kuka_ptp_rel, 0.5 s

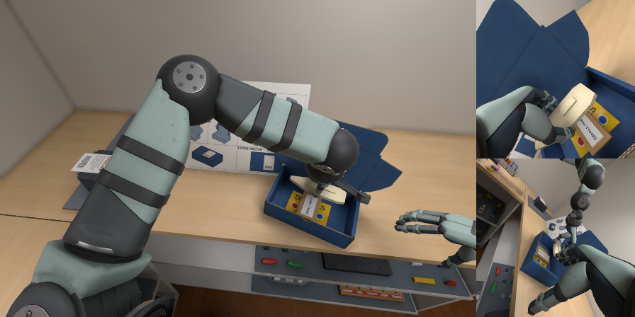R joints 147 63 28 114 20 -38 -98, 443 -205 984, 7 25 -97, 25 93 26, 81, tips 12 -10 103, 18 89 104, 3 89 106, -11 90 102. L joints 122 6 64 100 64 9 2, 525 7 940, -1 0 -100, -100 0 1, 41, tips 13 -12 104, 17 -65 106, 3 -66 105, -10 -65 102. Torso joints 680. Base. Head 28 47. Camera 125 36 1413, 60 32 -73, 47 -88 0

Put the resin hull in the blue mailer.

L: PTP_REL {A1 -4.06, A2 -1.11, A3 -2.88, A4 0.26, A5 -2.51, A6 4.59, A7 1.17}
L: GRIP(26.7)
